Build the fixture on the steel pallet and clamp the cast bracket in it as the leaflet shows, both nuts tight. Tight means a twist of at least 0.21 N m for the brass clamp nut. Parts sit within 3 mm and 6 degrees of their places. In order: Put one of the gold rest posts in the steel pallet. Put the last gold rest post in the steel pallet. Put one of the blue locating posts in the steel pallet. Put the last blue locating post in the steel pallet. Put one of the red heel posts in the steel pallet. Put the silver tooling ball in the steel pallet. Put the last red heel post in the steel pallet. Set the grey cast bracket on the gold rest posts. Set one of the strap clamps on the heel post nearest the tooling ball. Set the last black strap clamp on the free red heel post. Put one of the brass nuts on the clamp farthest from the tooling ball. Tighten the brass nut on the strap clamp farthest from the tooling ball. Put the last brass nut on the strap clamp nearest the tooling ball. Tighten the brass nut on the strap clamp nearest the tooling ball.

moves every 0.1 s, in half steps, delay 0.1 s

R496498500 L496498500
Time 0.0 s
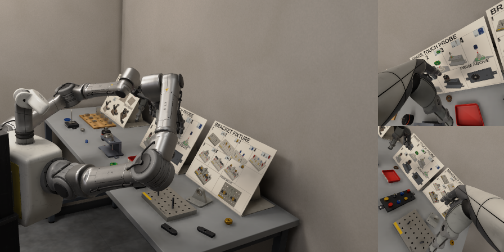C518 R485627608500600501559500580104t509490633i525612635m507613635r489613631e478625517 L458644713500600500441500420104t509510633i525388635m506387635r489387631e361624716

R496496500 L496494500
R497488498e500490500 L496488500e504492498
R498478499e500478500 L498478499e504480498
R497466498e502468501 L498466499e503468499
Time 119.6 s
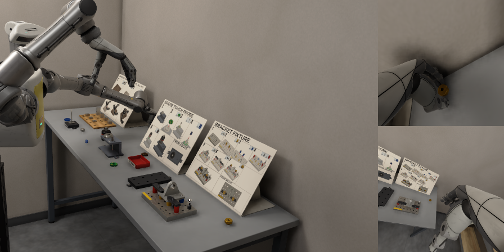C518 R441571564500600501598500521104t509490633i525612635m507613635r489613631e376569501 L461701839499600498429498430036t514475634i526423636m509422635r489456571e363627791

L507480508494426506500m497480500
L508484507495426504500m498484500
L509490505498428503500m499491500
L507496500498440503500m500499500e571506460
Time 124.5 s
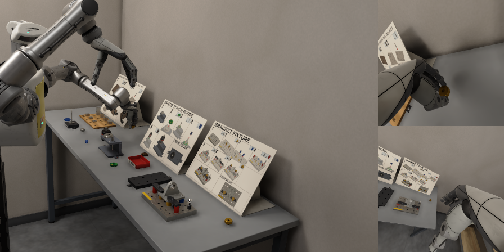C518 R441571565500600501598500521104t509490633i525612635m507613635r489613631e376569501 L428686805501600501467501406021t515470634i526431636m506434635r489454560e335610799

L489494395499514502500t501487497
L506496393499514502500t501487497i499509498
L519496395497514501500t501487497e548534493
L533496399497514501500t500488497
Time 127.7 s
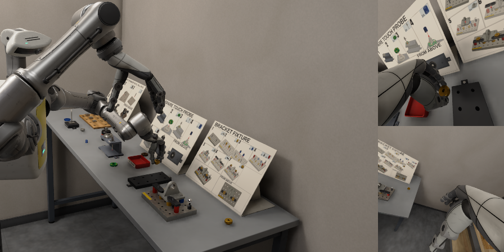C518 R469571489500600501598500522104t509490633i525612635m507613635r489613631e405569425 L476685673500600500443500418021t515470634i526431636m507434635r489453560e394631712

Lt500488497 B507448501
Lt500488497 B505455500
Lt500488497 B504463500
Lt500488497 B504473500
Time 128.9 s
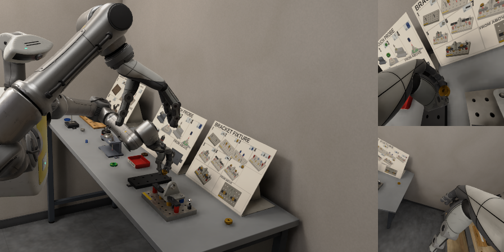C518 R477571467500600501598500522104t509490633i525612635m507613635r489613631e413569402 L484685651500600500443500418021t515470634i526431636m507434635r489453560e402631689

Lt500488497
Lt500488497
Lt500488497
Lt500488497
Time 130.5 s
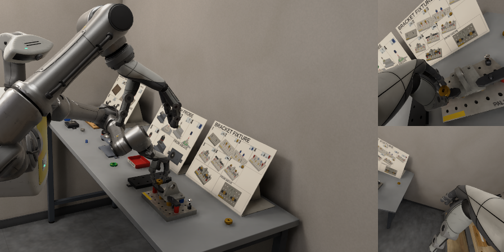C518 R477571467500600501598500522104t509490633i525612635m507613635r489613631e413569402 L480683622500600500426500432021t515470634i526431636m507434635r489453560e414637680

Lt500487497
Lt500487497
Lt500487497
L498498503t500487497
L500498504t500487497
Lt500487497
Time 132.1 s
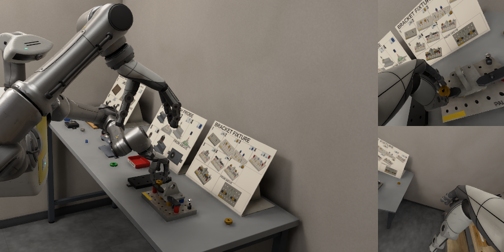C518 R477571467500600501598500522104t509490633i525612635m507613635r489613631e413569402 L480684622500600500426500432022t515470634i526431636m507433635r489453560e414638681

L497506501t500487497
Lt500487497
Lt500487497
Lt500487496
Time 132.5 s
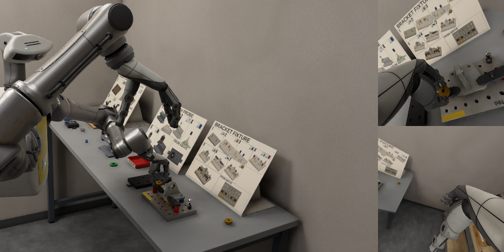C518 R477571467500600501597500522104t509490633i525612635m507613635r489613631e413569402 L480686623500600500426500432022t515470634i526431636m507433635r489453560e413638681

Lt500487496
L498498499501502498500t500486496m500503499
L499498497501514498500t501482495i498512496m499505498
L502498497500530500500t501482495
L502498497499560502500t501481495
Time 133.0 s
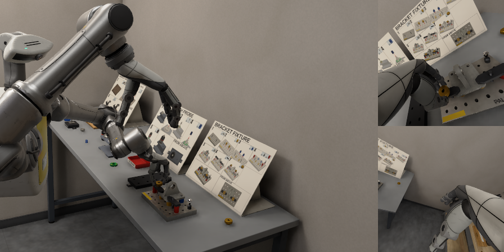C518 R477571467500600501597500522104t509490633i525612635m507613635r489613631e413569402 L480686623500600501420501440021t515470634i526432636m506434635r489453560e412637682

L502498497497590501500t501481495e439440553
L499498497498606499500t501481495
L498498496498612499500t501481495
L498498496498610499500t501481495e457418535
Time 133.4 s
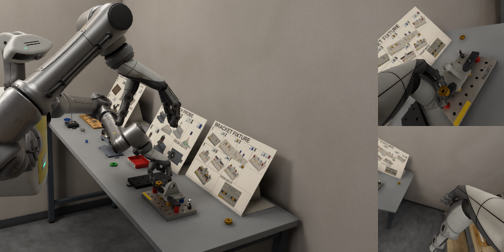C518 R477570468500600501597500522104t509490633i525612635m507613635r489613631e413569402 L481686623500600501400500496021t515470634i526432636m506434635r489453560e402628690

L498498496496610500500t500482495
L495498497496596500500t500482495
L495498497496582500500t500482495
Re501496503 L497498498497574501500t500482495e549414482
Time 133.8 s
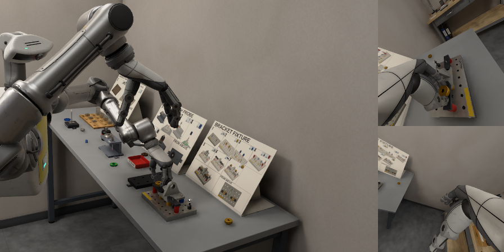C518 R477571468500600501598500522104t509490633i525612635m507613635r489613631e413569402 L481686622501600500428500569021t515470634i526431636m506434635r489453560e400606694

L497498501499572502500t500482495
L497498501502570501500t500482495e547488479
L496498500502572501500t500483495i498513496e534536485
L496500500501586503500t500483495
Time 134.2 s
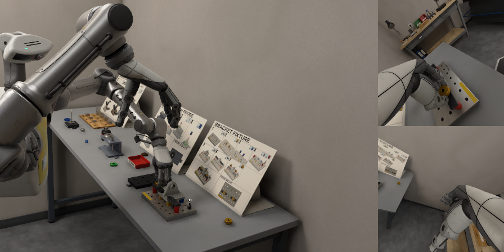C518 R477571467500600501597500522104t509490633i525612635m507613635r489613631e413569402 L481686622501600500464500593021t515469634i526431636m506434635r489453560e407598691

L495500501499600502500t500483495
L496498500499610502500t499483495
L496498500501612503500t499483495e584526442
L495498501503610502500t499483495m501506498
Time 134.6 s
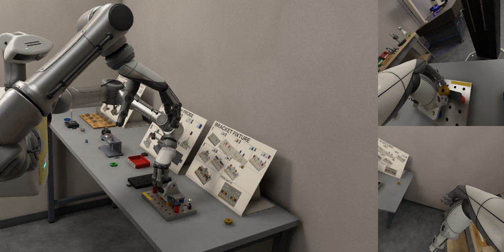C518 R477571467500600501598500522104t509490633i525612635m507613635r489613631e413569402 L481686622501600499543501590021t515469634i526431636m506433635r489453560e422609682

L495498501503610502500t499483495e581512431
L495498504503610502500t499483495e574500432
L497498505503610502500t499483495m500505498e566494434
L497498505503610499500t499483495
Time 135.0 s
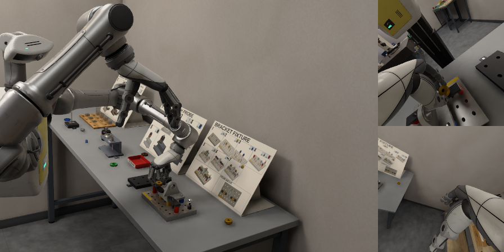C518 R477571467500600501598500522104t509490633i525612635m507613635r489613631e413569402 L481686621500600499591501541021t515469634i526431636m507433635r489453560e434610673

L497500505503610499500t499483495e546478448
L499500506503610499500t499483495m500506498e542452451
L499498506503610499500t499483495e535438456
L501498505503594499500t499483495e522456469
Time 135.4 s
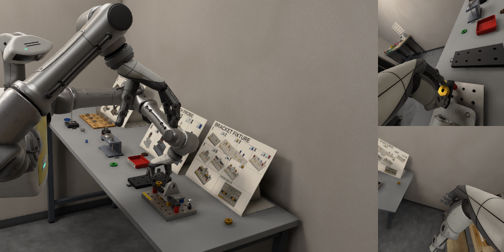C518 R477571467500600501598500522104t509490633i525612635m507613635r489613631e413569402 L480686621499600500593501464021t515469634i526431636m507433635r489453560e443605663

L501498505501576498500t499483495
L501498505501548498500t499483495
Lt499483495
Lt499482495
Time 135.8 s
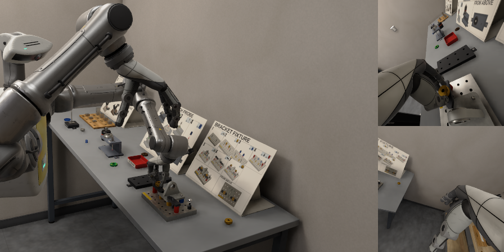C518 R477571467500600501597500522104t509490633i525612635m507613635r489613631e413569403 L480686622499600501567501425021t515470634i526431636m507433636r489453560e445599659

Lt499482495
L499498502500500500500t499482495
Lt499482495
Lt499482495
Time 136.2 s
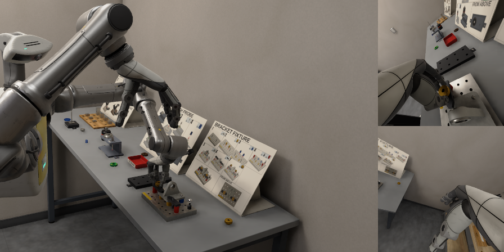C518 R477571467500600501597500522104t509490633i525612635m507613635r489613631e413569402 L480686621498600501566502425021t515470634i526431636m507434635r489453560e446599659

Lt499482494
L497498501500500500500t499482495
Lt499482495
Lt499482495
Lt499482495
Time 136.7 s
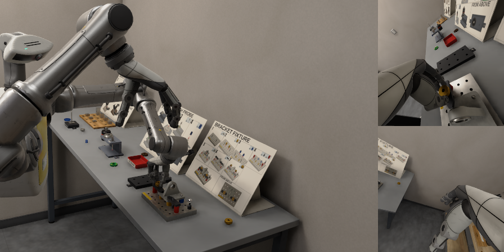C518 R477571467500600501597500522104t509490633i525612635m507613635r489613631e413569402 L480686621497600501566503425021t515469634i526431636m507434635r489453560e446599659

Lt499482495
L497498501500500500500t499482495
Lt499482495
Lt499482495
Lt499482495
L499498502t499488497i498508498m500503499
L501498505498498496500t500497500i500502500m500501500
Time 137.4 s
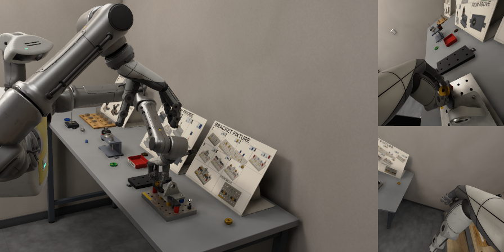C518 R477571467500600501597500522104t509490633i525612635m507613635r489613631e413569402 L480686621497600502566503425021t515469634i526431636m507434635r489453560e446599659

L503498506499494495500t500501500i500499500m500499500
L503500506499486495500
L502500504499468497500t500500499i500499499m500499499
L502500504498432499500t500500499i500499500
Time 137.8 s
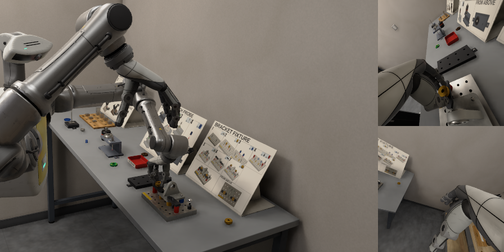C518 R477571467500600501597500522104t509490633i525612635m507613635r489613631e413569402 L480686622500600501574501433025t515472634i526430636m507431636r489453560e445600660

L501500503500402500500t500503500i500496500m500497500e494510506
L499500502500388500500t499504500i500495500m500494499r500502504
L497498501498384499500m500494499r500503507e478506531
L496498502498384499500t500501500i499499499m500497499r500502508
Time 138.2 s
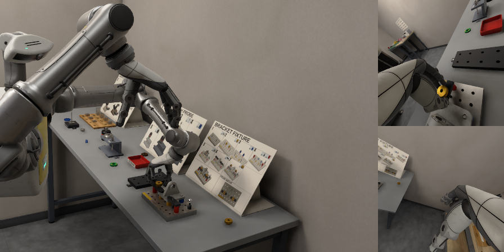C518 R477571467500600501597500522104t509490633i525612635m507613635r489613631e413569402 L481686622500600501600500501034t514475634i527425636m507425635r489455564e442601664

L496496502498384499500t500498500m499500500r500501506e457500551
L496498502497386501500i499501500m500502500r500500504
L496498502497384501500r500500503e440490560
L498498503498384499500
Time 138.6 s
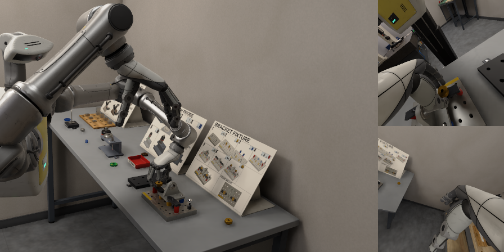C518 R477571467500600501597500522104t509490633i525612635m507613635r489613631e413569402 L481686622499600501575500566032t515473634i525425635m507425635r489456570e435601672

L498498503497384498500e423476562
L496498502497384498500
L497496501497390498500e436454539
L497498501498408496500
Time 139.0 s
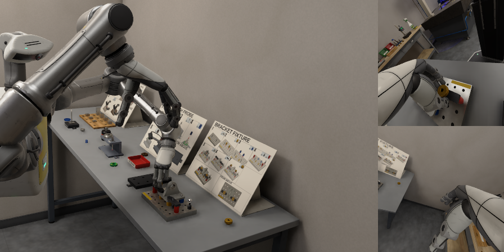C518 R477571467500600501597500522104t509490633i525612635m507613635r489613631e413569402 L481686622499600501503499600031t515473634i525426635m507426635r489456571e420595683

L498496499498430496500
L497496498497462498500
hold
hold
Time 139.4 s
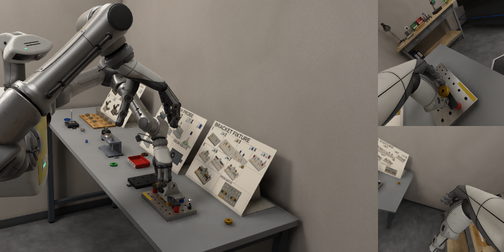C518 R477571467500600501598500522104t509490633i525612635m507613635r489613631e413569402 L481686622499600500463500593031t515473634i525426635m507426635r489456571e414586686

hold
L496498500501500498500t500499500i500503500m500502500
Lt501496500i500505500m500504500
Li500505500
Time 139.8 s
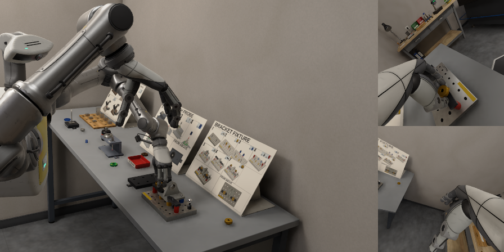C518 R477571467500600501597500522104t509490633i525612635m507613635r489613631e413569402 L481686622500600500463500593029t515473634i525427636m507427635r489456571e413586686

L497500501500504500500i500505500m500504501
L499500502500514500500t500501500i500500499m500504500
L499500502500528500500t500498500i500503500m500501500
L499500502500560500500t501491498i499506498m499503498r500500498e526546492
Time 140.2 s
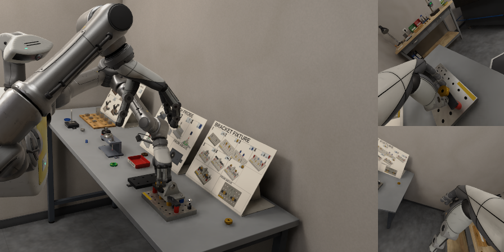C518 R477571467500600501597500522104t509490633i525612635m507613635r489613631e413569402 L481686622500600500469500595025t515471634i526429635m507430636r489456571e413587687

L497500501500592500500t501485496i499509498m499505497r500500497
L497500501500610500500t501487497r500500497e570552459
L498498499499614502500t501486496i499509497r500500497
L498498499501614503500t501485496i498510497m500506498r500500497e581530436
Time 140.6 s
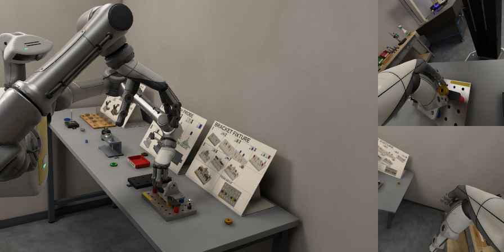C518 R477571467500600501598500522104t509490633i525612635m507613635r489613631e413569402 L481686622501600499542500591022t515469634i526430636m506430634r489456568e425598680

L497498501502614501500t501485496r500500497
L497498501503614499500t501485496r500499497e574512432
L497498501504612500500t501485496r500499497
L497498501504612500500t501485496r500499497e554500439
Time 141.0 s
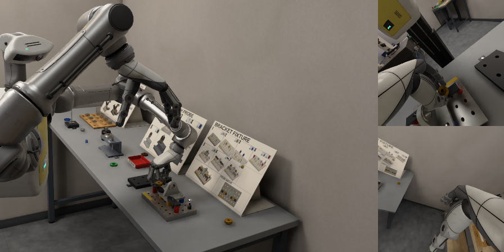C518 R477571467500600501597500522104t509490633i525612635m507613635r489613631e413569402 L481686622501600498595500532022t515469634i525430635m506431635r489455564e438602668

L497498501503614499500t501485496r500499497
L496498502503614499500t500484495e532498461
L498498503503610499500t500484495r500499498
L499498502503596499500t500484495e514490480
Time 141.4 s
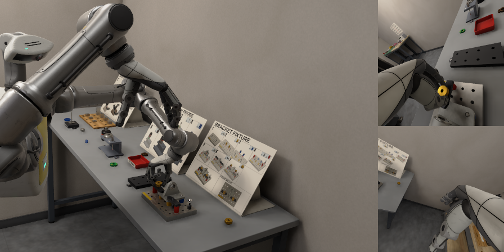C518 R477571467500600501597500522104t509490633i525612635m507613635r489613631e413569402 L481686622499600498589500454022t515469634i525431635m506431635r489454561e444601661

L499498502503576499500t500484495
L499498502503542499500t500485496
Lt500484496
L498498503501502498500t500484496
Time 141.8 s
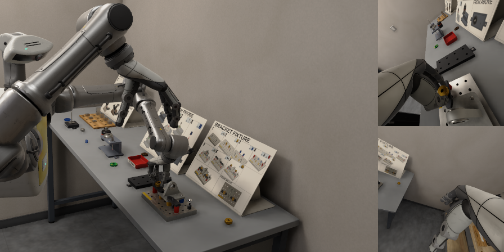C518 R477571467500600501597500522104t509490633i525612635m507613635r489613631e413569402 L481686622499600500567500426022t515469634i525431635m506431635r489454560e445600660

Lt500484495
Lt500484495
Lt500488497i499507499m500504499
Lt500496499i500502499m500501499
L496498502500496500500t500501500i500500499m500499500
L496498502500488500500i500499500
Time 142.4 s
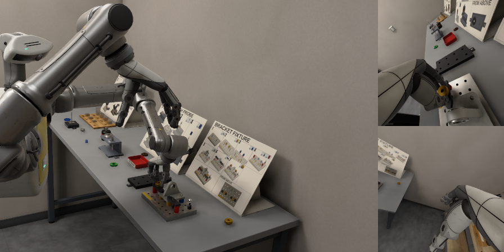C518 R477571467500600501598500522104t509490633i525612635m507613635r489613631e413569402 L481686622499600500567500426023t515470634i525430636m506431635r489454560e445600660

L496498502500474500500t500501500m500499500
L496500502500442500500i500499500m500499500
L497500501500408500500t500502500i500497500m500497500e497510505
L499498502498390499500
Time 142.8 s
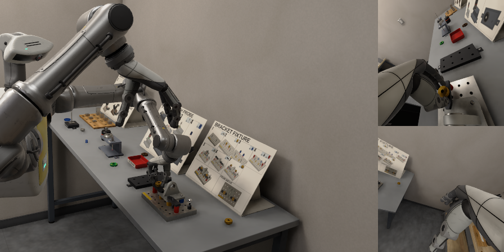C518 R477571467500600501597500522104t509490633i525612635m507613635r489613631e413569402 L480686622500600500586500449027t515472634i525429635m506429635r489454560e444601661

L498498503498386499500e479506529
L496500502498386499500i500499500m500499500r500501504
L497498501498384499500i500499500r500503506e461498547
L496498502497384501500m501499501r500502508
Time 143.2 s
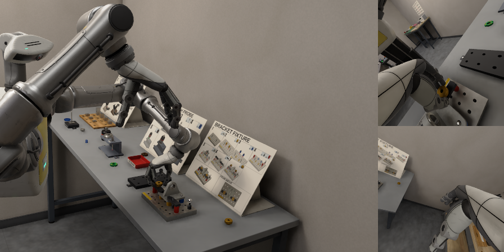C518 R477571467500600501597500522104t509490633i525612635m507613635r489613631e413569402 L480686622501600500596499527031t515473634i525426636m506427635r489455562e438601669

L498498503497384501500r500501506e440494560
L496498502498386499500r500500505
L497498501498386499500e428474557
L497498501497384498500r500500502
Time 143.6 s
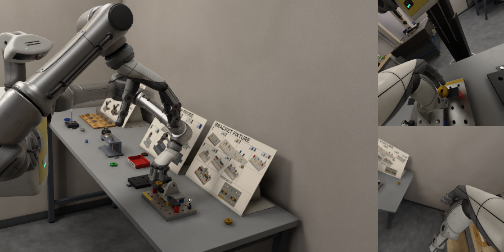C518 R477571467500600501597500522104t509490633i525612635m507613635r489613631e413569402 L480686622500600501554499584032t515473634i525426636m507426636r489456569e428600678

L498496503498388496500e431458543
L496496502498404496500
L497496498498426496500e472446509
L495498497497456498500
